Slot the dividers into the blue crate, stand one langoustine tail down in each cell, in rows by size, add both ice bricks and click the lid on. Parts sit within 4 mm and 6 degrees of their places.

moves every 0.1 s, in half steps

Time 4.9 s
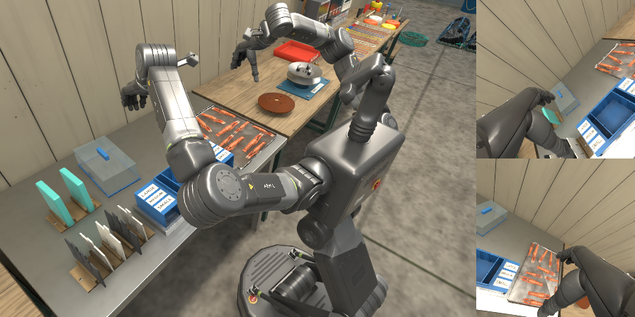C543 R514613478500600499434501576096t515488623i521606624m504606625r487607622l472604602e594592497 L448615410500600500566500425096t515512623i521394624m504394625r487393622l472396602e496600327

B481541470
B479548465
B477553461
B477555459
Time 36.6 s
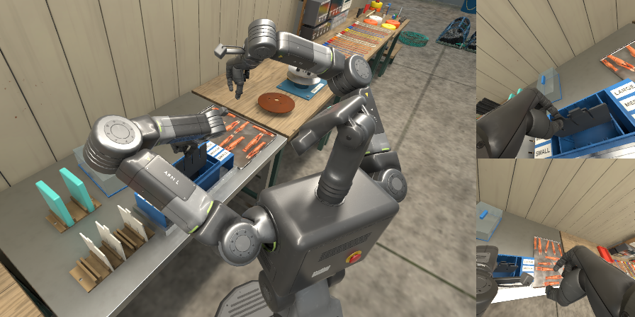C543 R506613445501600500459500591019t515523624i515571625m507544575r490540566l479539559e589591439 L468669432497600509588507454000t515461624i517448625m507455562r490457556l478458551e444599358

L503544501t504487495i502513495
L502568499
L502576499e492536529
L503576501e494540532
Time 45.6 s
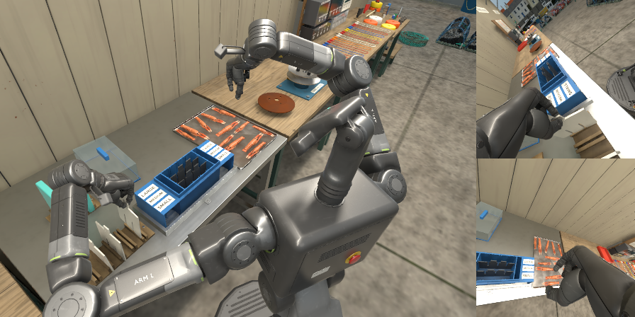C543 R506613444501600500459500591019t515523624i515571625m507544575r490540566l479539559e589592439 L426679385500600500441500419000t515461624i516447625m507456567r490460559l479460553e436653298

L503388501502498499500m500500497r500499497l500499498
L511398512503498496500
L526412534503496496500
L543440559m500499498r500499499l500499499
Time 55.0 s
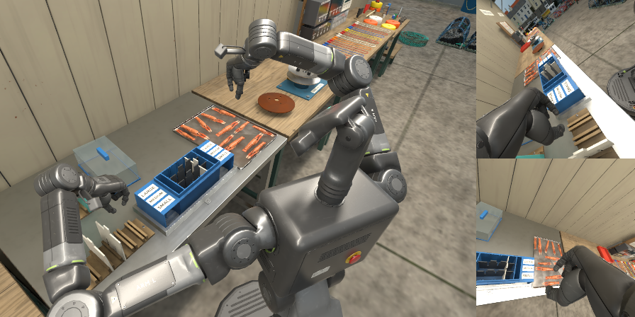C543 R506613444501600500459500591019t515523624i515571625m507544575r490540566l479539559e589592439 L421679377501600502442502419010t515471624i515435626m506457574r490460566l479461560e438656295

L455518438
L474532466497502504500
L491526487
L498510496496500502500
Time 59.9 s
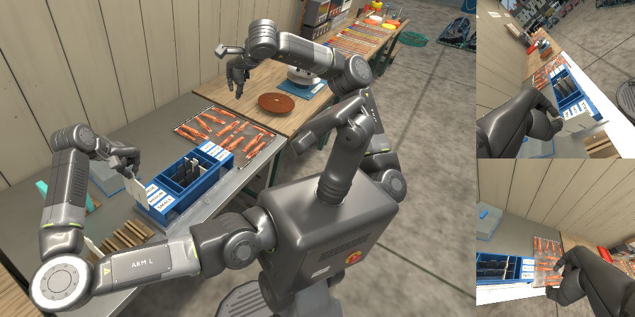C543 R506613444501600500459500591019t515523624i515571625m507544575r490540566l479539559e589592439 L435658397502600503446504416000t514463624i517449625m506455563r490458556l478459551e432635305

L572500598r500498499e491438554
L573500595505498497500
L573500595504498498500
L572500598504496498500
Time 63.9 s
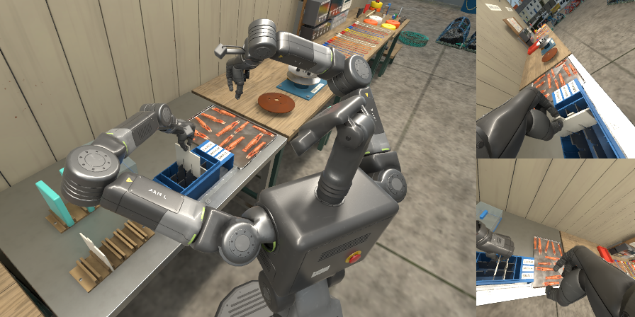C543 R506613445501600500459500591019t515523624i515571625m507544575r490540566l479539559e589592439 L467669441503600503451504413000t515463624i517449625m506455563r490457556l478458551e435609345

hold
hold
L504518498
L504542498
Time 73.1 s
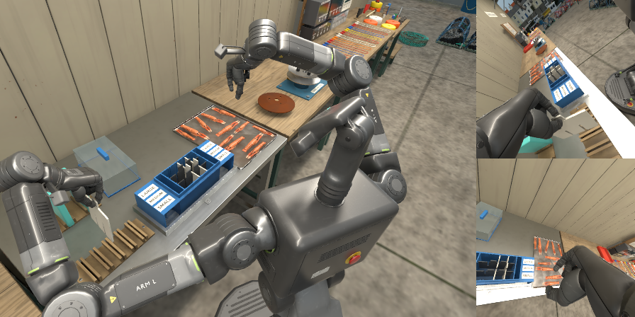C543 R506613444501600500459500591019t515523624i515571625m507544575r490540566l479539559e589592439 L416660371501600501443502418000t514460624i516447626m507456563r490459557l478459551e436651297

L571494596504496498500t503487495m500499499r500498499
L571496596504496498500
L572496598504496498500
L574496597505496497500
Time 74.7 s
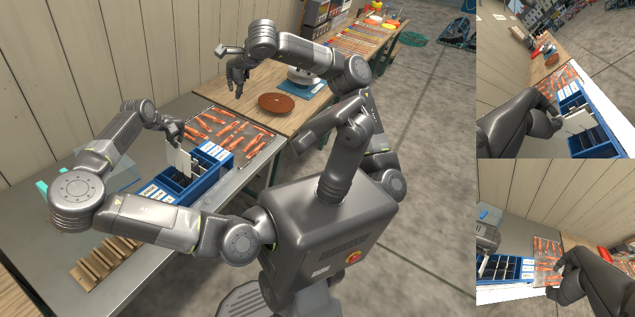C543 R506613444501600500459500591019t515523624i515571625m507544575r490540566l479539559e589592439 L460659432505600507448508415000t515460624i516447626m507455563r490457556l478459551e432614333

hold
hold
hold
L504506503501498497500
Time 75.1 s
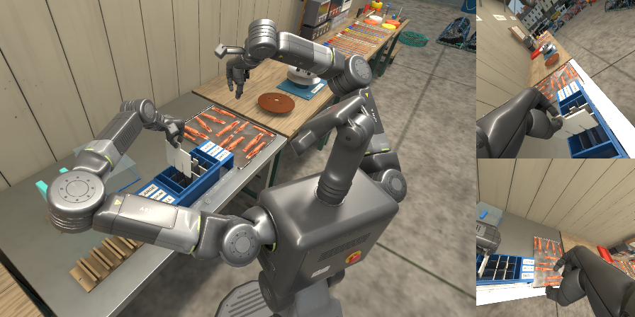C543 R506613445501600500459500591019t515523624i515571625m507544575r490540566l479539559e589592439 L460659432505600507448509415000t515460624i516447626m507455563r490457556l478459551e432614333

L504516503502496495500
L503526501
L502526499
L504516498
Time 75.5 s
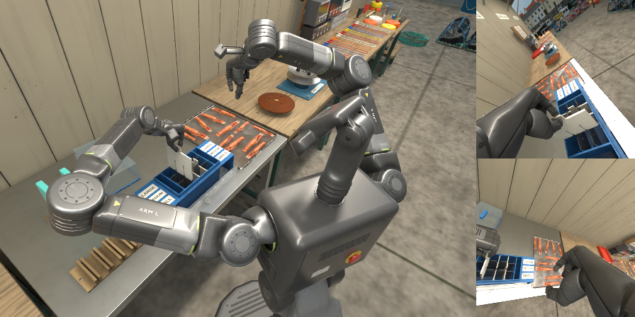C543 R506613445501600500459500591019t515523624i515571625m507544575r490540566l479539559e589592439 L460664432507599508450510414000t515460624i516447626m507455563r490457556l478459551e431616333

hold
hold
hold
hold
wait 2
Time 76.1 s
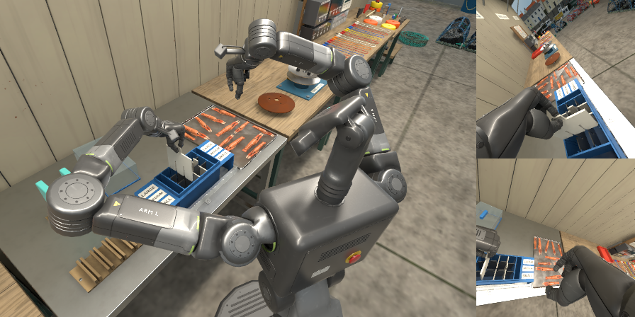C543 R506613445501600500459500591019t515523624i515571625m507544575r490540566l479539559e589592439 L461664432507599508450510414000t515460624i516447626m507455563r490457556l478459551e431616333

L503498496
hold
hold
hold
L504500500
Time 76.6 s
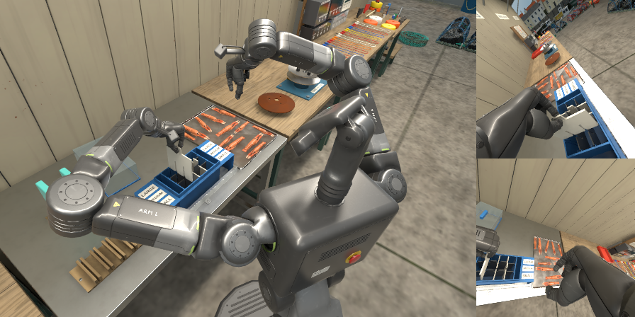C543 R506613445501600500459500591019t515523624i515571625m507544575r490540566l479539559e589592439 L461664432507599508450510414000t515460624i516447626m507455563r490457556l478459551e431616332

L503504501
L502508499
L502510499
L504510498498500501500
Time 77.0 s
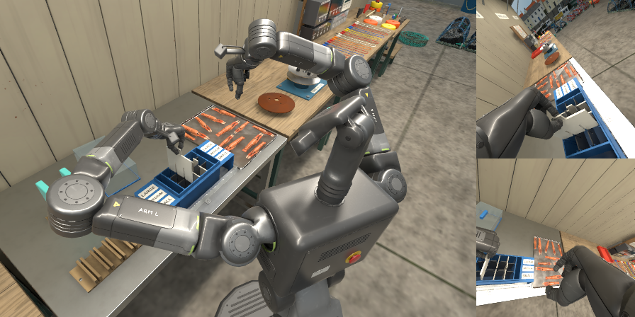C543 R506613445501600500459500591019t515523624i515571625m507544575r490540566l479539559e589592439 L461667432507599508450510414000t515460624i516447626m507455563r490457556l478459551e431617333

L504510498
L502510499
L502510499
L502506499
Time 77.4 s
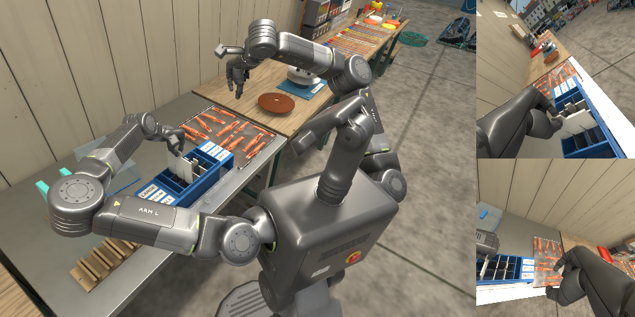C543 R506613445501600500459500591019t515523624i515571625m507544575r490540566l479539559e589592439 L460669432507600507450509414000t515460624i516447626m507455563r490457556l478459551e431617333

hold
hold
hold
L504520498
L504544498
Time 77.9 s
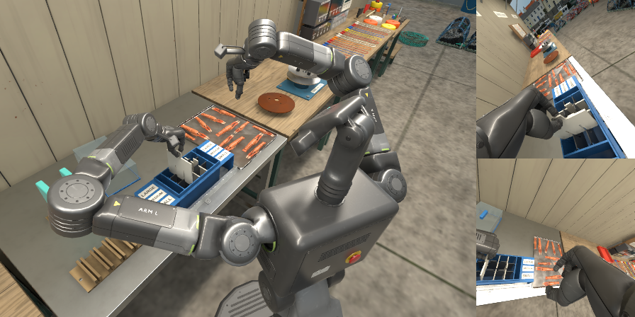C543 R506613445501600500459500591019t515523624i515571625m507544575r490540566l479539559e589592439 L460671432507600507450510414000t515460624i516447626m507455563r490457556l478459551e431617333

L504566498
L502574499501498497500e497514511
L502578499e499506516
L502570499e499504516
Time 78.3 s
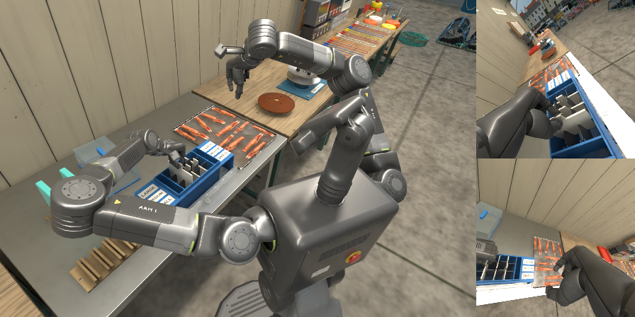C543 R506613445501600500459500591019t515523624i515571625m507544575r490540566l479539559e589592439 L460686432508599507451510414000t515460624i516447626m507455563r490457556l478459551e430620335

L504552498
L504534498
L504516498t504487496i503514494
L502504499
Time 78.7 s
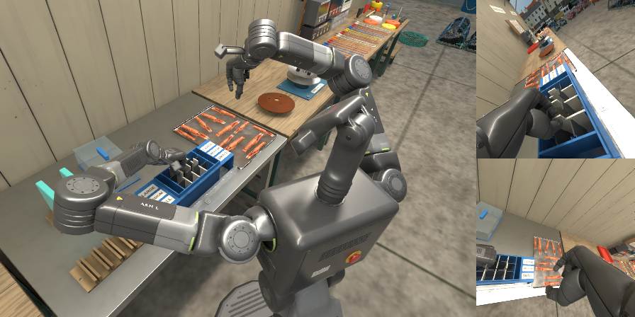C543 R506613445501600500459500591019t515523624i515571625m507544575r490540566l479539559e589591439 L461694432508599507451510413000t515460624i517447626m507455563r490457556l478459551e430621337

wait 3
Lt501494498i500508497
Lt500501500i499500500
Li500499500
Lt500502500i500498500
Li501498500
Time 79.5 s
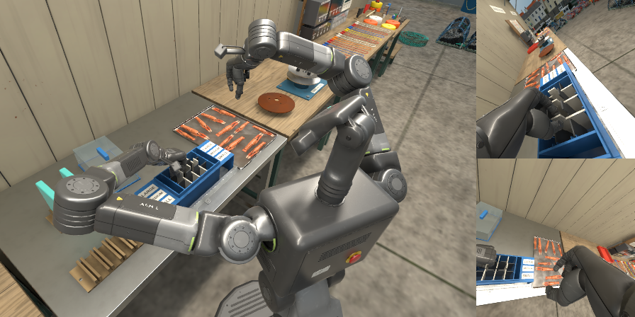C543 R506613445501600500459500591019t515523624i515571625m507544575r490540566l479539559e589591439 L460694432508599507451510414000t516463624i518445626m507455563r490457556l478459551e430622337

Lt500503500i500498500
Lt500508500i499492500m500501504r500501504l500500502
Li498492500m500501506l500501503
Li498493500m500500507r500502507l501502506
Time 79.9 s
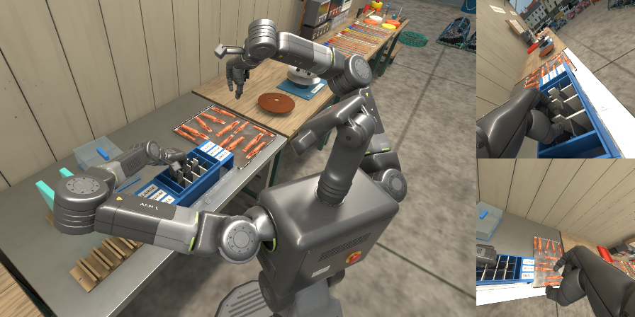C543 R506613445501600500459500591019t515523624i515571625m507544575r490540566l479539559e589591439 L460694432508599507451510414008t516469624i517437626m507456567r490458559l478459553e430622337

Lt499503500i498497500m499500506
Lm499500505r500499503l500500503
Lm500501504r500500502l500500502
L503484496m500500502r500500502l500500502
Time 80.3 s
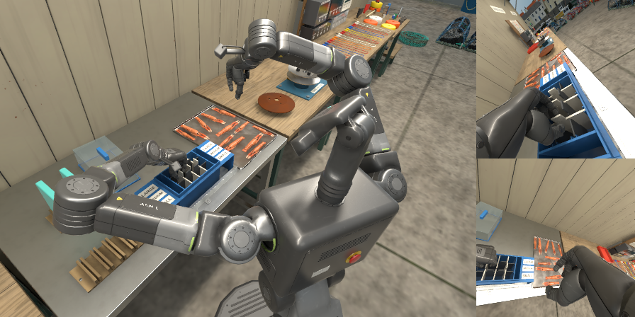C543 R506613445501600500459500591019t515523624i515571625m507544575r490540566l479539559e589591439 L460694432508599507451510414010t515471624i516435626m506457573r490459564l478460558e430622337

L504460494498500501500m500500501r500501502
L500438478m500500501
L493426452497500504500r500501501
L488424428497500504500
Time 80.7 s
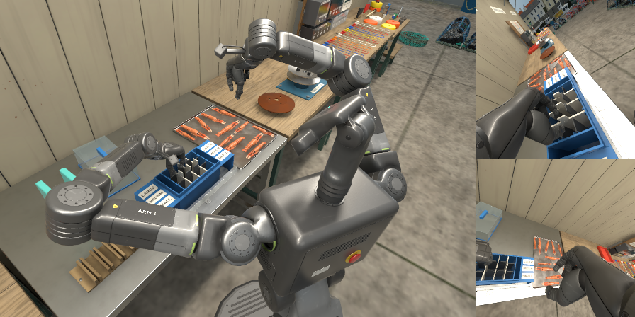C543 R506613445501600500459501591019t515523624i515571625m507544575r490540566l479539559e589591439 L459682425506600506451509413010t515471624i516435626m506457574r490460566l479460559e430619330

L487428412496498505500
L486432406495496503500
L486434406495496503500
L484434407495496503500
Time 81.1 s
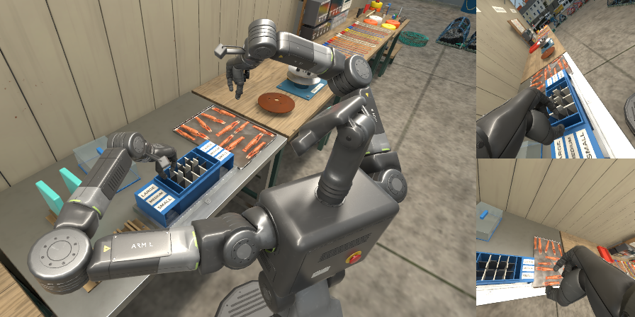C543 R506613444501600500459500591019t515523624i515571625m507544575r490540566l479539559e589591439 L456668407504600504453506412010t515471624i516435626m506457574r490460566l479460559e431628310

L485436409496498505500
L484434407496498505500
L484436407495496503500
L484436407495496503500
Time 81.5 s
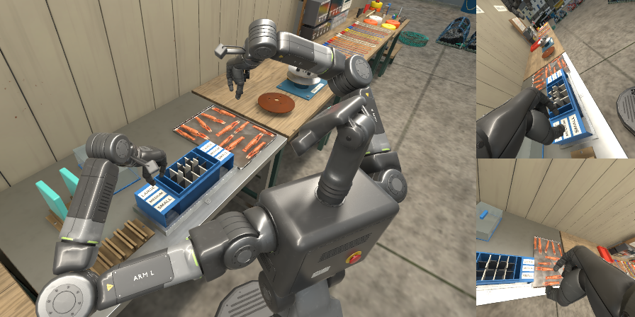C543 R506613444501600500459500591019t515523624i515571625m507544575r490540566l479539559e589591439 L452656388502600503455503411010t515471624i516435626m506457574r490460566l479460559e433645301

L485436409495498503500
L487444421495498503500
L491454437
L494470462496500502500
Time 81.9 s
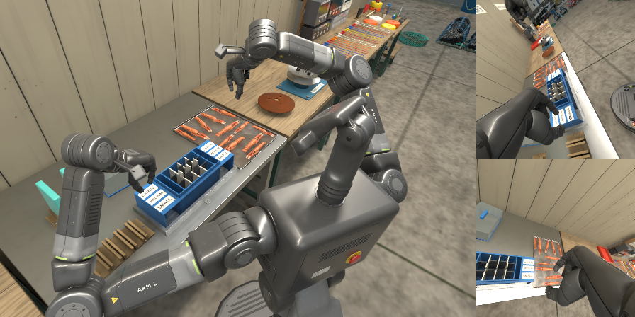C543 R506613444501600500459500591019t515523624i515571625m507544575r490540566l479539559e589591439 L449645373500600501456501410010t515471624i516435626m506457574r490460566l479460559e435653300

L498486483
hold
hold
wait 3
L502498504
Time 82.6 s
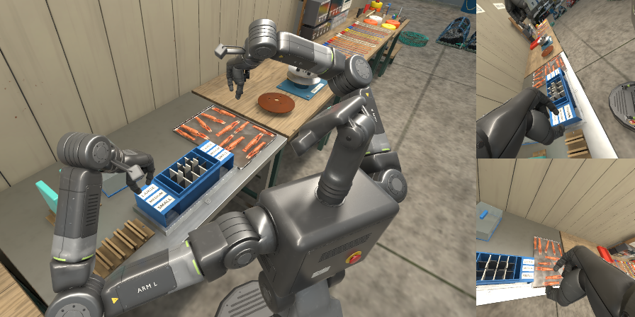C543 R506613444501600500459500591019t515523624i515571625m507544575r490540566l479539559e589591439 L449645372500600500456500410010t515471624i516435626m506457574r490460566l479460559e435653300

hold
hold
hold
B503501505
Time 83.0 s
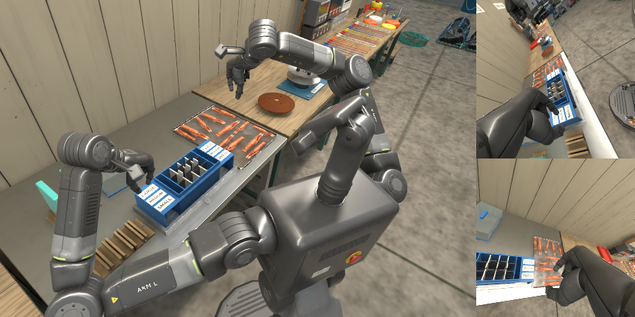C543 R506613444501600500459500591019t515523624i515571625m507544575r490540566l479539559e589591439 L448645372500600500456500410010t515471624i516435626m506457574r490460566l479460559e435652300

B511505518
B523511536
B533516552
B538519560
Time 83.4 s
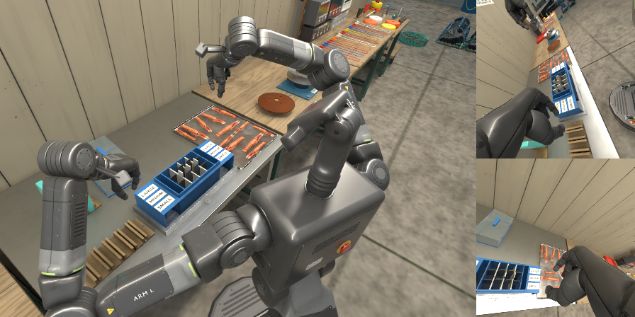C543 R487612444500600500449500586019t515523624i515571625m507544575r490540566l479539559e573592447 L438645366499600500467500406010t515471624i516435626m506457574r490460566l479460559e433652294

B538519559
B533517552
L512494496 B524512539
B512506520
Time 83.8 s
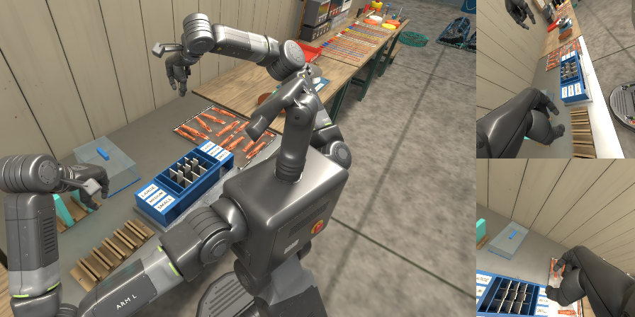C543 R461613442501600500437501578019t515523624i515571625m507544575r490540566l479539559e546591458 L424645358500600500480500402010t515471624i516435626m506457574r490460566l479460559e431653285

hold
hold
hold
hold
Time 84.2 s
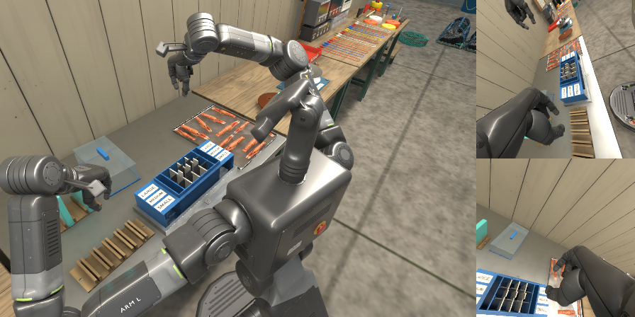C543 R464612442500600500437500578019t515523624i515571625m507544575r490540566l479539559e545591458 L427644357499600500480500402010t515471624i516435626m506457574r490460566l479460559e430652284

hold
hold
hold
hold
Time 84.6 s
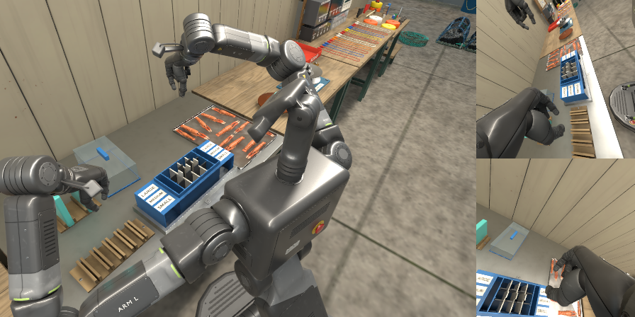C543 R463613442501600500437500578019t515523624i515571625m507544575r490540566l479539559e544591458 L426645357500600500480500402010t515471624i516435626m506457574r490460566l479460559e430652284

hold
R503500501498500501500 L503498501
R499502498495500503500
R495508494488502506500
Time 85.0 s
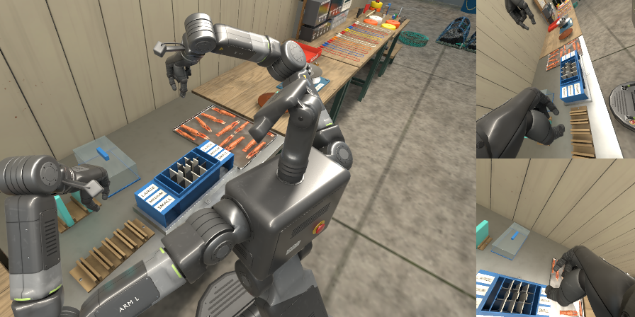C543 R463613441499600498437501578019t515523624i515571625m507544575r490540566l479539559e545592458 L426645357500600500480500402010t515471624i516435626m506457574r490460566l479460559e430652284

R493512490478504509500e503510510
R491514487468504512500e505514515
R488514481459506516500e509520522
R487514475451510518500e510526529
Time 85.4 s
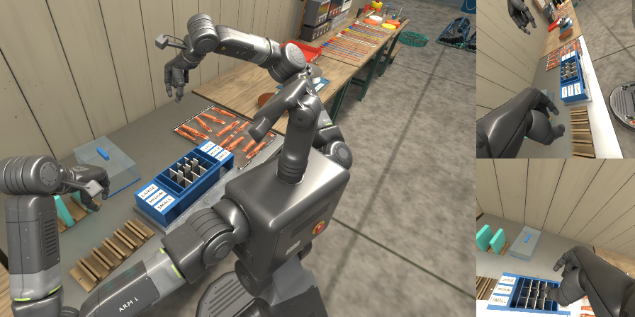C543 R460616437489596474440515578019t515523624i515571625m507544575r490540566l479539559e546595462 L426645357500600500480500402010t515471624i516435626m506457574r490460566l479460559e430652284

R487512471440514519500e514530531
R486506469429518518500e518538536
R488498468420522519500e522544538
R492484471412526516500e524548539
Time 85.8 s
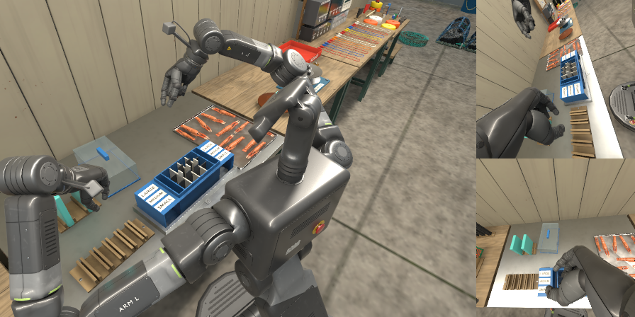C543 R456616428472569434446546571019t515523624i515571625m507544575r490540566l479539559e550602469 L426645357500600500480500402010t515471624i516435626m506457574r490460566l479460559e430652284

R494472476400532511500e530554541
R498458487391534506500e534558541
R502448504381538500500e538560539
R506440524374538495500e544566538
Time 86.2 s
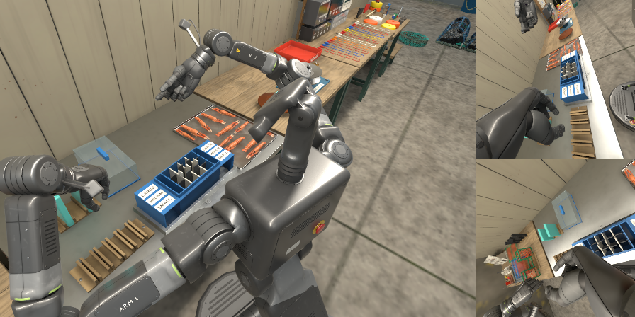C543 R454605425449504414458586528019t515523624i515571625m507544575r490540566l479539559e557614477 L426645357500600500480500402010t515471624i516435626m506457574r490460566l479460559e430652284

R509438549366538488500e547568535
R514438576360536481500
R518448601355534475500
R522462623351530473500
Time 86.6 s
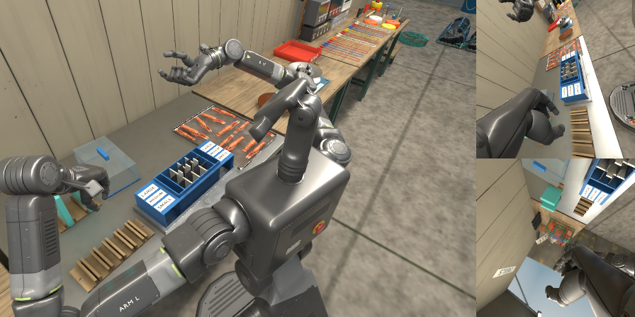C543 R456591444427445459469580449019t515523624i515571625m507544575r490540566l479539559e568628484 L426645357500600500480500402010t515471624i516435626m506457574r490460566l479460559e430653284

R528482643346528471500
R533506654344524472500
R540530662341520475500
R547556662341518478500
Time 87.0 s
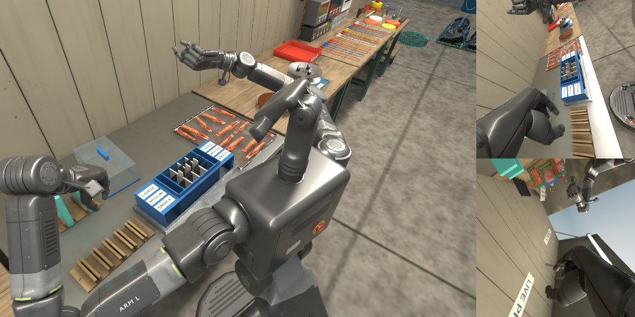C543 R462594478415458533465498406019t515523624i515571625m507544575r490540566l479539559e582641486 L426645357500600500480500402010t515471624i516435626m506457574r490460566l479460559e430653284

R554578654345518482500
R560598644347518486500
R566614630350520491500
R572624611357524497500e570536482
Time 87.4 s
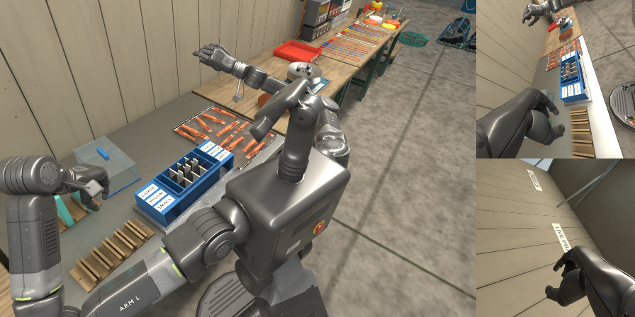C543 R474617507420521557451422460019t515523624i515571625m507544575r490540566l479539559e596651484 L426645357500600500480500402010t515471624i516435626m506457574r490460566l479460559e431653284

R577630589367528498500
R581630571375530501500
R581630553382534502500
R582626537391536502500e552510478
